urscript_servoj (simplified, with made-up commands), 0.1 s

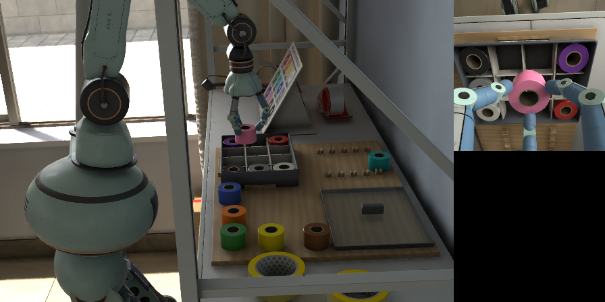R joints 4 -1 131 0 42 -52, 318 -23 126, 1 -1 -100, 68 74 0, 49, tips 0 -33 146, 27 16 146, -28 17 146. Torso joints 281. Base. Camera -1 -1599 736, 15 91 -39, 98 -19 -5
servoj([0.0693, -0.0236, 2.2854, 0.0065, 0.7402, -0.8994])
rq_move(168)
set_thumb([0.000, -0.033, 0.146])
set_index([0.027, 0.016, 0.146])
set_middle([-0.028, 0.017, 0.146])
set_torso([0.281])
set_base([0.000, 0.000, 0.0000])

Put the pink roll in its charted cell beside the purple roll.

servoj([0.0027, -0.0398, 2.3569, 0.0014, 0.6980, -0.8565])
rq_move(194)
set_thumb([0.000, -0.019, 0.142])
set_index([0.011, 0.006, 0.139])
set_middle([-0.012, 0.007, 0.140])
